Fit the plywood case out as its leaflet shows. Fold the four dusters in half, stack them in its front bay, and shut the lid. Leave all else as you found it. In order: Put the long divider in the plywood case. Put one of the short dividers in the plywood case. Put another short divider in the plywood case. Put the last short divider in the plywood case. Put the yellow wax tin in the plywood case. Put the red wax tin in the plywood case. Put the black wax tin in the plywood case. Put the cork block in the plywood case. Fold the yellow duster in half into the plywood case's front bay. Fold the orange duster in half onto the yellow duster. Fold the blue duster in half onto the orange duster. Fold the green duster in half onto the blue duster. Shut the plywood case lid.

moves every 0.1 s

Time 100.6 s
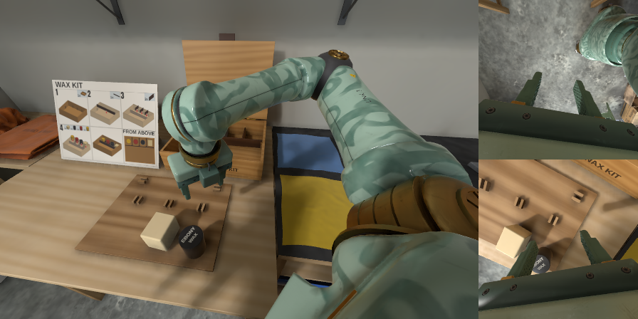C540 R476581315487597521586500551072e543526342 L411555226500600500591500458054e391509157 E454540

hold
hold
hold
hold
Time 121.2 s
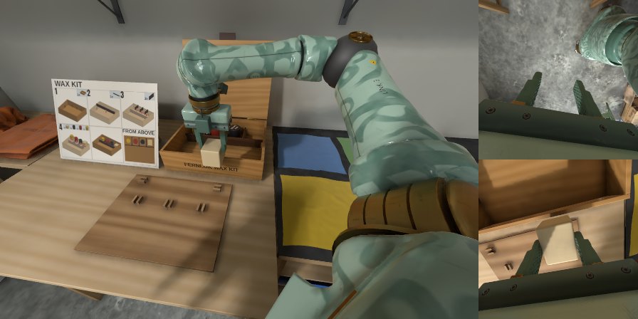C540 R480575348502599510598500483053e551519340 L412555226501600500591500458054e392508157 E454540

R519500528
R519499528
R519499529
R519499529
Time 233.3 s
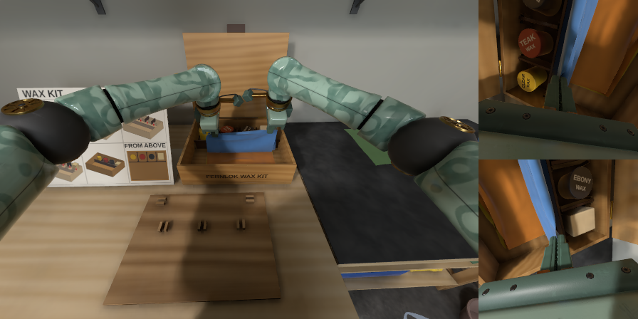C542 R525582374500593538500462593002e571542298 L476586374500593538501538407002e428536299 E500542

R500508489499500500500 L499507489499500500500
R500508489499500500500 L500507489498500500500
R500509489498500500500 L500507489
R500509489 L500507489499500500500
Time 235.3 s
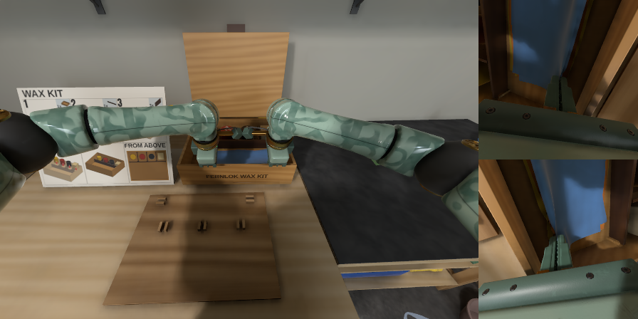C542 R524601351500596529500471596002e585550294 L475600351500596529501529404002e415539297 E500542

hold
hold
hold
R500499499501500500515 L500499499500500500515
hold
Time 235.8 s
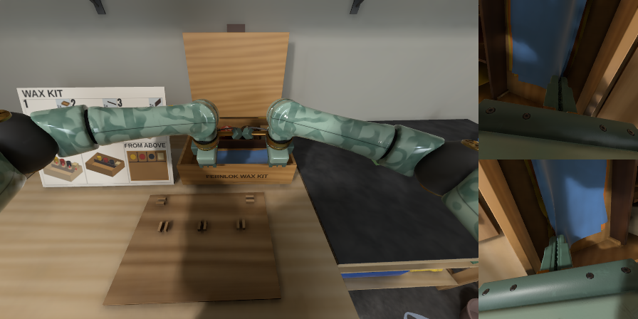C542 R524600351500596530500470596007e585550294 L475600351500596529501529404016e415539297 E500542

hold
hold
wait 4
R500498499 L500497499
R500495498 L500495498
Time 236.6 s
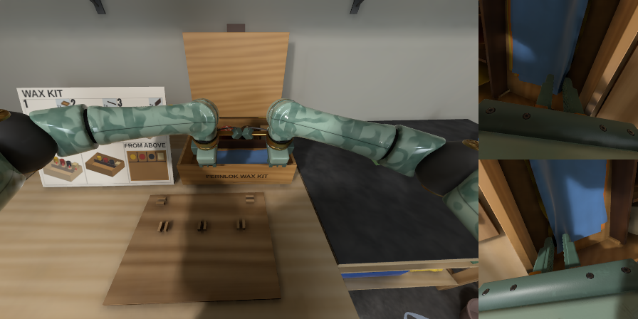C542 R524600351500595530500470595017e585550294 L475600351500596529501529404017e415539297 E500542

R500491497 L500491497
R500487496 L500486496
R500483495499500500500 L500481495
R500479494499500500505 L500478494500500500505
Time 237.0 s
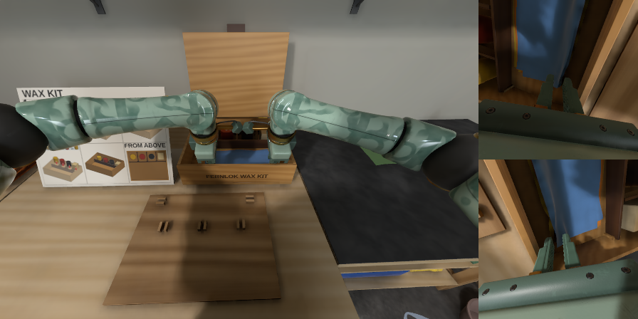C542 R524594349500596529500471596018e586547294 L475593349500596529501529404017e414535296 E500542

R500475493496500500500 L499475493497501500500
R500473493493500500508 L499473493493500500511
R500473496491500500500 L499473497491500501500
R500473501490500500508 L500474501490500501508
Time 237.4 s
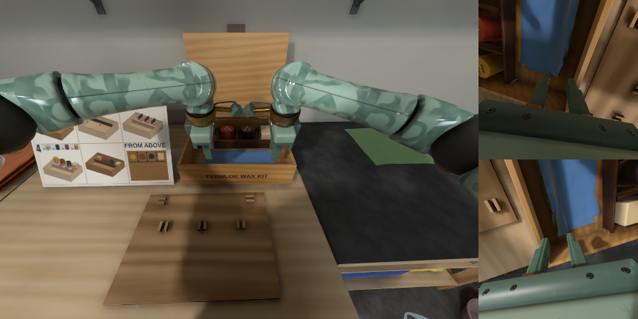C542 R524583347500598519500481598038e584539295 L475582347500598519500519402038e415529296 E500542

R500477507489500500500 L500478507489500501500
R499482511489501500505 L500482511489500500505
R499488511491501500500 L500487511491501500500
R500491509493500500500 L500490510493501500500
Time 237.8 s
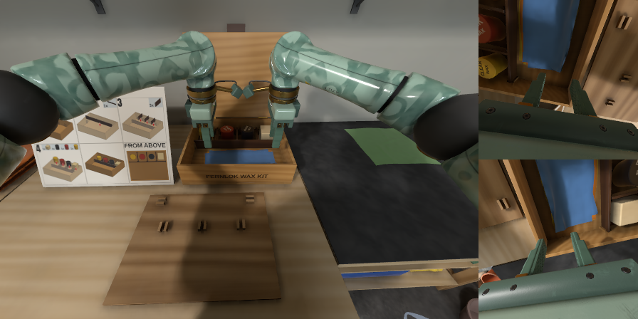C542 R524576351500600503501497600043e575533297 L475575351500600504499504400043e424526297 E500542

R500493506496500500500 L500493506495500500500
R500496503498500500500 L500496504
hold
R500499500 L500499500500500501500
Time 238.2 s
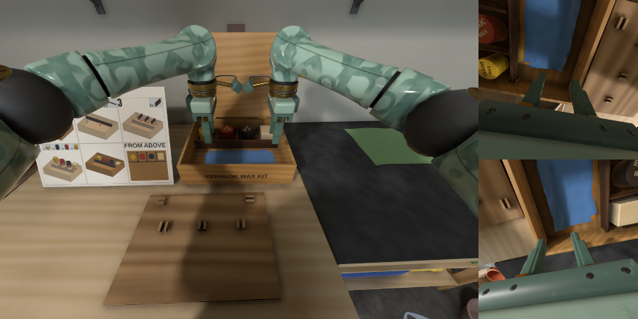C542 R524574353499600500501500600043e570532297 L475573353500600500499500400043e429526298 E500542

hold
L500499499
hold
B500495500
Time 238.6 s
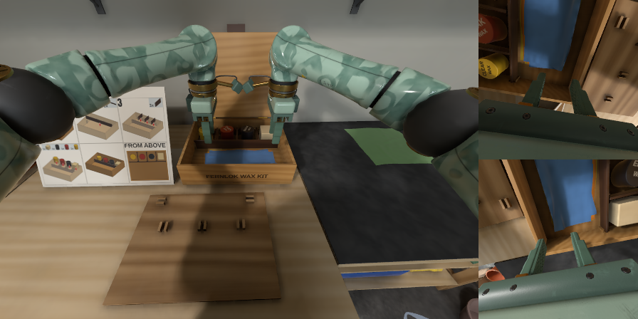C542 R524574353500600500501500600043e570532297 L475573353500600500499500400043e430526298 E500542

B500485500
B500474500
B500464499
B500456499
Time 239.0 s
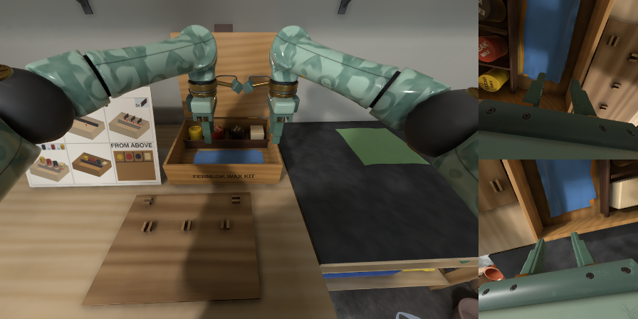C542 R524574353500600500501500600043e568532298 L475573353500600500499500400043e427526298 E500542

B500449500
B500444500
B500439499
B500436499
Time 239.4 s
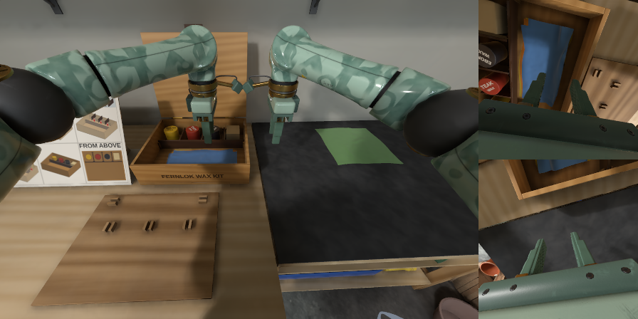C542 R524574353500600500501500600043e567532298 L475573353500600500499500400043e426526298 E500542

B500435499
B500437499
B500441499
B500446499
